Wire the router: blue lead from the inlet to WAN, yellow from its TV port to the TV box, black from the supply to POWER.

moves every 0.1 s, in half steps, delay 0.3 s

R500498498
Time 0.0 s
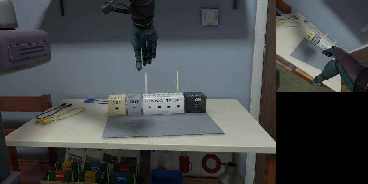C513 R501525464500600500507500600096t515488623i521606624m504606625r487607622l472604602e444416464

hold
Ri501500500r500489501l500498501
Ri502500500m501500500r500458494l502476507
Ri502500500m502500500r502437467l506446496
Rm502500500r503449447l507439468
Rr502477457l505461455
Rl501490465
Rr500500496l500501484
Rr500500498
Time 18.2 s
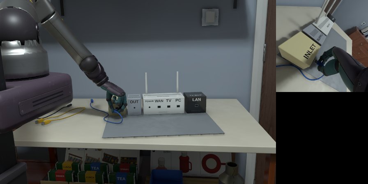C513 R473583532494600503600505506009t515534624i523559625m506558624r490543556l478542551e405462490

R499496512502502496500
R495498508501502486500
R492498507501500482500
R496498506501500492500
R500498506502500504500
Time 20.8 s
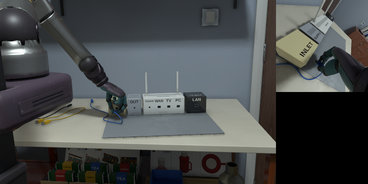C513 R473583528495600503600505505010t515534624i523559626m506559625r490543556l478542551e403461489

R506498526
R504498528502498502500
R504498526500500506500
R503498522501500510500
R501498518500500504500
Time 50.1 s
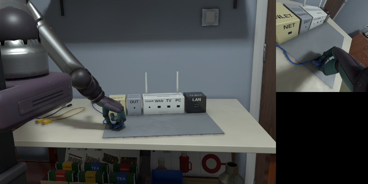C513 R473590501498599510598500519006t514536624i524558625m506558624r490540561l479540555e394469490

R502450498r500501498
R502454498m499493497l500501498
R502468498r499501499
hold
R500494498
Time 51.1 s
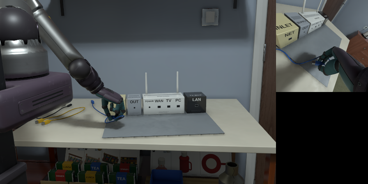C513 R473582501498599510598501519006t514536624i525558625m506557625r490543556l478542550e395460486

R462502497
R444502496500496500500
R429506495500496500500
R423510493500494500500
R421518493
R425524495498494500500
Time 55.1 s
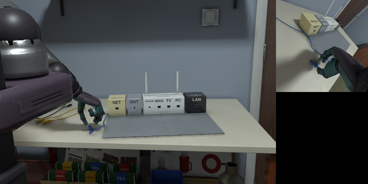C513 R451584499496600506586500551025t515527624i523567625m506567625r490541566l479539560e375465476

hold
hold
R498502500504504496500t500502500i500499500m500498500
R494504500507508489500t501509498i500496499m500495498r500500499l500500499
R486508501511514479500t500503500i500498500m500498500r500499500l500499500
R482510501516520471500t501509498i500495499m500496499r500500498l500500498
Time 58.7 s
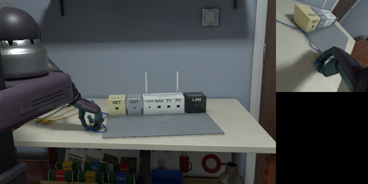C513 R450591502498600507595500532017t515531625i524563625m506562625r490540566l478539560e374470477

Rt501506498i499498499m500498499
Rt502514495i498494498m499494497r500500498l501500498
Rt502521492i498490496m499490495r500500497
Rt502522492i498488496m499489495l501500497
Rr500500497
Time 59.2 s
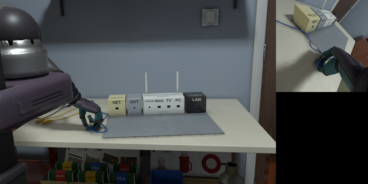C513 R450591502498600507595499532013t515533625i524560626m507561626r490540566l478539560e373470477

Rr500500497l501500498
R502496498l500500498
R502492498r500500497l500500498
R502480498
R502468498r500501497l500501498
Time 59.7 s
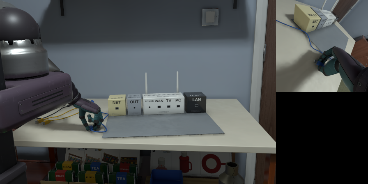C513 R450592502498600507595499532010t514535624i524560626m506560625r490540561l479540556e373470477

R502456498
R500450498
R500462498r499501499l500501498
hold
R502490498
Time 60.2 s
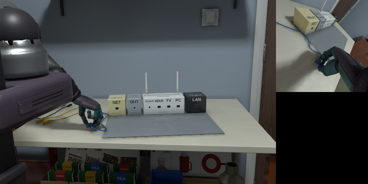C513 R450585502498600507595500532010t514535624i524560626m506560625r490541558l479541553e375464475

R502496498r500501499
hold
hold
R510486497500506502500t503523491i497487495m500488495r500501499
R526472494498514504500t504526489i497485494m500487494
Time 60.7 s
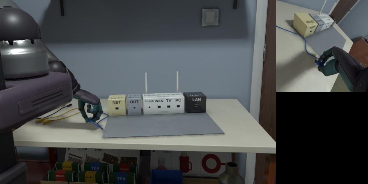C513 R450583502498600507595500532010t514535624i524560626m506560625r490542556l478541551e375461474

R561462488498526506500
R593460482497538508500
R611474481497542508500m498486494
R609492481497540508500
R587506484498532506500
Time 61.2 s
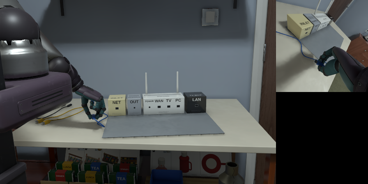C513 R457578500496600506598503521010t515535624i524560625m507560625r490543556l478541551e384454476

R561512486498522504500
R534510492
hold
R508502497500502500500
hold
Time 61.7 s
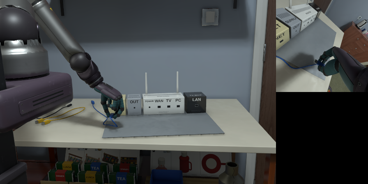C513 R473578498493600506600507500010t515535624i524560625m506560625r490543556l478541551e400452483

hold
hold
R499500516
R499502540
R497508574500500498500
R497514600500500496500
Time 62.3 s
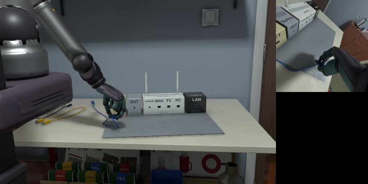C513 R474579498493600505600507499010t515535624i524560625m506560625r490543556l478541551e401453484

R496520615500498494500e479552521
R496520617e486556523
R497516602502498496500e493548520
R498510584t502526490m500486493e499538518
R498504564
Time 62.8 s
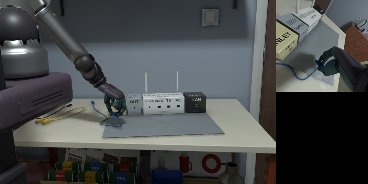C513 R473582517495600505600505499010t515535624i524560625m506560625r490543556l478541551e398460487

R499500550
R500500536
R500498528
R501498522500500506500
R503498518501500510500
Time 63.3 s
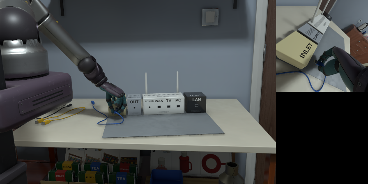C513 R473583530496600506600504500010t514535624i524559625m507560625r490543556l478541551e398466490

R503498516500500504500
R501498512500500494500
R497498510501500486500t504526489
R493496509501502484500
R495498508501500492500
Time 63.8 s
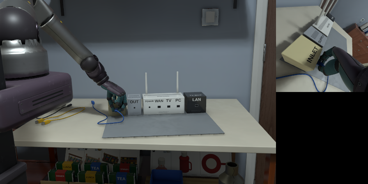C513 R473583534494600505600506500009t513535624i524559625m507560625r490543556l478541551e401466491

R497496508502500504500t507526489m498485492
hold
hold
hold
hold
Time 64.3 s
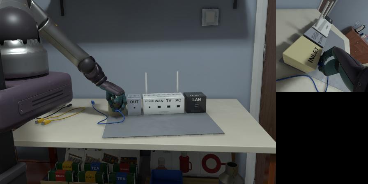C513 R473583535499600505600501499009t512535624i523559625m506561626r490543556l478541551e397469491

R498498502502498502500t509525489
R500498494
R499498486
R501498478
R502500466
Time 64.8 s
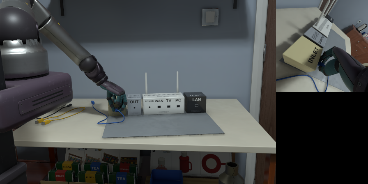C513 R473583534497600505600503499009t512535624i523559625m505560625r490543556l478541551e398468491

R503500460
R502498468
Rt503526490i497485494m500488494
hold
hold
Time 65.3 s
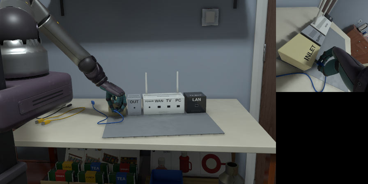C513 R473583530497600506600503500009t516535624i524560625m505559624r490543556l478541551e398466490

hold
R502500506500492504500
R505500516500484506500
R505500522
R503498522
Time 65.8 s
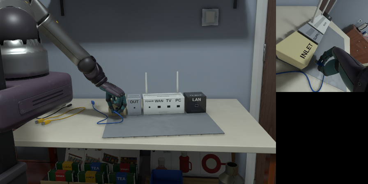C513 R473583529496600505600504500010t515535624i522560625m505559625r490543556l478541551e398465489

R499498518500496502500
R499498516
R501500512
R503500508t502526489
hold
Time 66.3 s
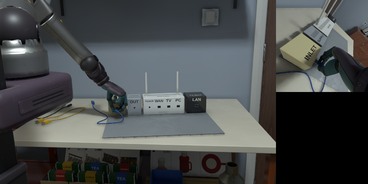C513 R473583533493600505600506507010t515535624i522560625m505559625r490543556l478541551e402464490

R500498502
hold
hold
hold
R502500500500500506500
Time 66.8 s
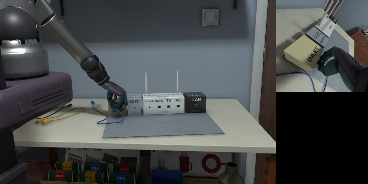C513 R473583534493600505600506507010t514535624i522560625m505559625r490543556l478541551e402464491

R504500502501500512500
R504498504499500518500
R504498504499502518500
R500498504500502506500
R498498502501502492500
R494498502501500480500
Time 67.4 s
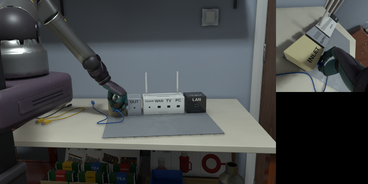C513 R473583535487599505599512507009t513535624i522559625m505559625r490543556l478541551e410461491

R492498503502500472500
R494498502502500472500
R494498502503500478500
R498498502502500496500
R502498502501500512500t504525490i499484493
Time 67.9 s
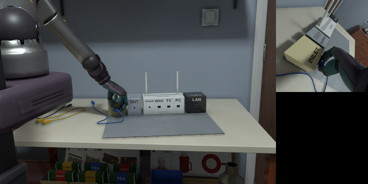C513 R473583535495600505600505506009t513535624i522559625m505559625r490543556l478541551e399467490

R504498502501498516500
R502498502501498512500
hold
hold
hold
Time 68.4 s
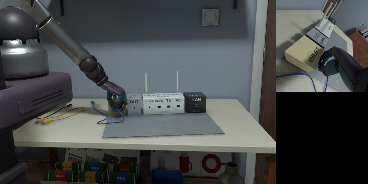C513 R474583535494600505600505506009t513535624i524559625m505560625r490543556l478541551e401465491

hold
R497496508500502500500t505530486i496482492m500484492
R495496514500504500500t505532485i496481491m500483491
R493496518502506500500
R493494520502506500500
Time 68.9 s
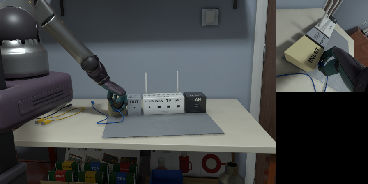C513 R473583535493600505600506506009t513535624i524559625m505560625r490543556l478541551e402465491

R493494516502508500500
R493494515502508500500
R493496513
R495498512504498500500
R497498512504490500500
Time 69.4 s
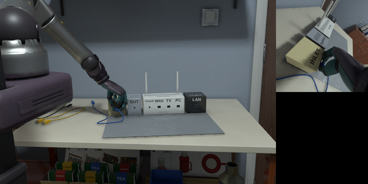C513 R473583536494600504600506500009t512536624i524559625m505560625r490543556l478541551e401467491

R499496512504486502500t508532486
R497496510502490502500
R495494510502498500500
hold
hold
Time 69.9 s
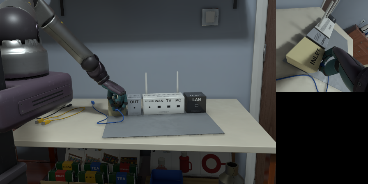C513 R473583537493600505600506503009t512535624i524559625m505560625r490543556l478541551e402466491

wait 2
R495496508t504517494i498490496m500491496
R494496506t500501500i500499500m500499500
R496498500t500498500i500502500m500502500
R500500494502498498500t500496500i500504500m500504500
R501502490502498496500
